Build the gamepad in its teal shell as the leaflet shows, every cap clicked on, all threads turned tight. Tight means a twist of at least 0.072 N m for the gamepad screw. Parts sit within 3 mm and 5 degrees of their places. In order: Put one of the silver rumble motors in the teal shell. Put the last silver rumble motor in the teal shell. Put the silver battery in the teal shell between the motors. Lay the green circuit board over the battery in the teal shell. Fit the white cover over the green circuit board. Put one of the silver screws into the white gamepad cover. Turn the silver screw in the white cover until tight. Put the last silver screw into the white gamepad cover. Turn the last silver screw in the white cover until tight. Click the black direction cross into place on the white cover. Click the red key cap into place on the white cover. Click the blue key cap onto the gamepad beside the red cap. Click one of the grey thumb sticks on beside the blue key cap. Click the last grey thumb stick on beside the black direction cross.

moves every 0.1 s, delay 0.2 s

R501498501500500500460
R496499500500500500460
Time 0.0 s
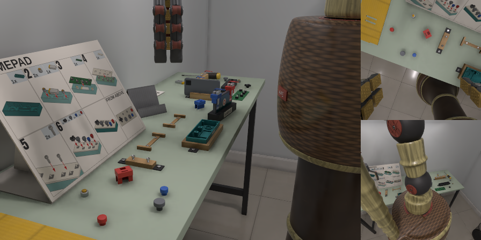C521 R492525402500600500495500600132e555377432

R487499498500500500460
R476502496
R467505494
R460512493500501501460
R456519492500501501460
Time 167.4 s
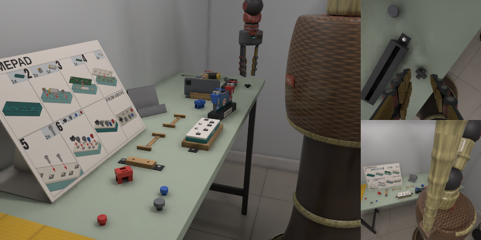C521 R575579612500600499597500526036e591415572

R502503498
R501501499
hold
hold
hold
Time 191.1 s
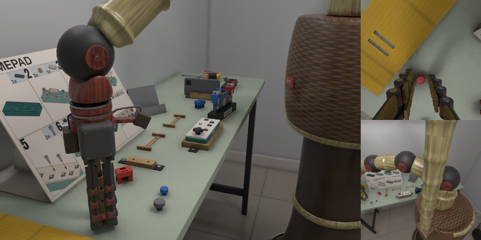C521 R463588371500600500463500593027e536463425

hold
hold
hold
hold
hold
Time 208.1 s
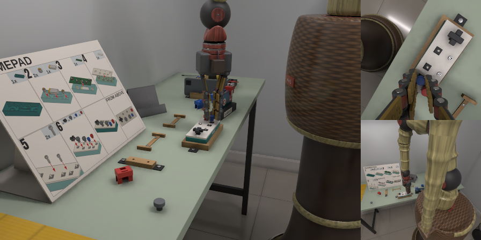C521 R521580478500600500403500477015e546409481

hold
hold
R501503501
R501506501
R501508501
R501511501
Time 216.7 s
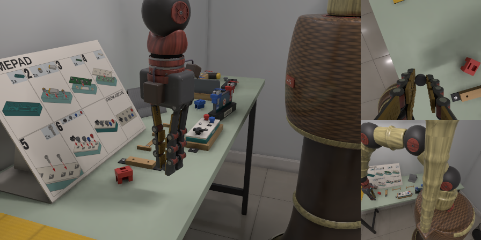C521 R493573399499600499419500559020e547420437

R522494564
R521496564
R522498565
R522498565
R522499565
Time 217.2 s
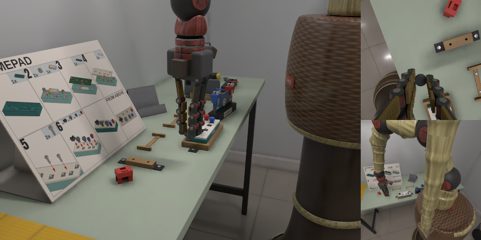C521 R505570433499600499419500559020e549408455

R521499564
R520499560
R518501553
R514505541501501500500
R510509529
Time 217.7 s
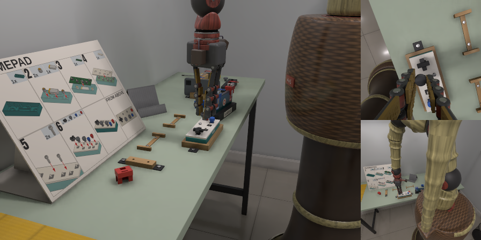C521 R516571464499600499419500559020e550403473

R505509516
R502507506
R501505501
R501503500
hold
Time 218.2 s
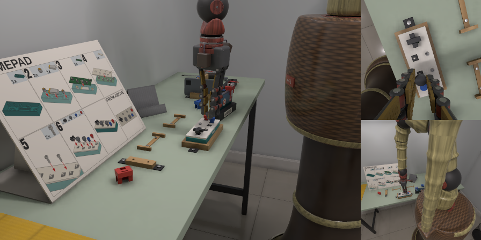C521 R519575472500600500420500559020e548406477

hold
hold
R501501501
R502504501
R502505501
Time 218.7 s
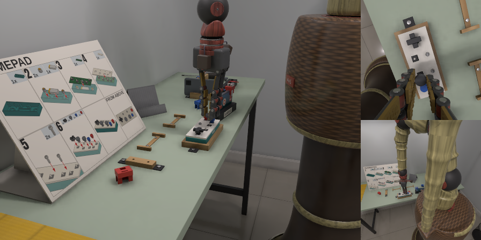C521 R519576472500600500420500559020e547406477

R501504501
R501503501
R501502501
hold
hold
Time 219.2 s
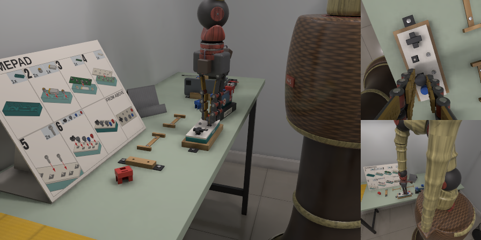C521 R519579472500600500420500559020e546409477

hold
R501502501
R501506501
R501508501
R501510501
hold
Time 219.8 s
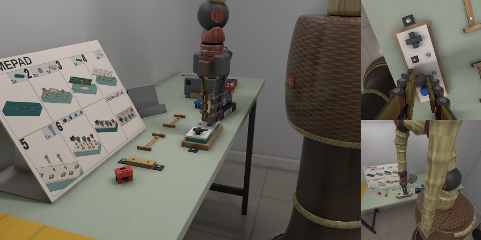C521 R519580472500600500420500559020e545410477

hold
R501505501
R501501501
R501498501
R502496501
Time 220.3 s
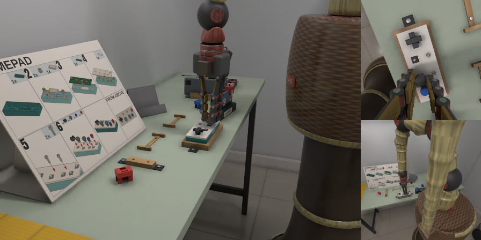C521 R519580472500600500420500559020e545410477

R502495501
hold
hold
hold
R501500501
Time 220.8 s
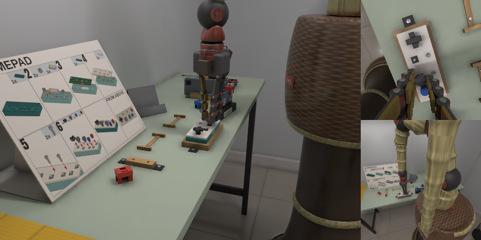C521 R519579472500600500420500559020e546409477

R501501501499500500510
R501500501499500500507
hold
hold
R501499501
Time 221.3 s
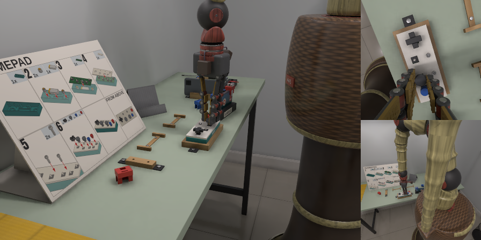C521 R519579472500600499420500559020e546409477

hold
R501497501
R501490501500502500500
R500484501500506500500
R499483500500518500500
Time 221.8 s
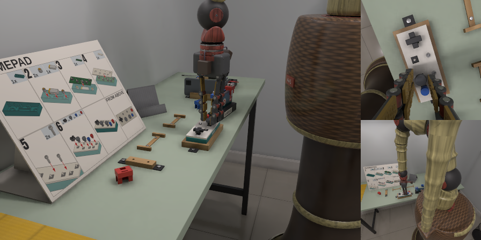C521 R519578472500600500420500560027e546408477

R500486500500531500487
R497487499500541500500
R493487497500547500500
R490490496500550500500
R489494495500551500500
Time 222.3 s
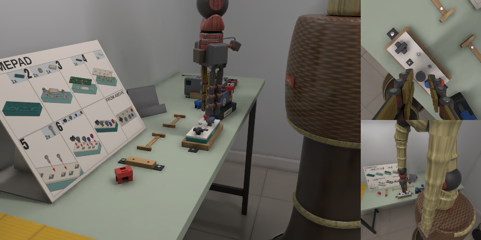C521 R517571471499600500467500594027e549402477

R488500495500551500500
R488504495500551500500
R490508496500551500500
R492510497500551500500
R496511498500547500500
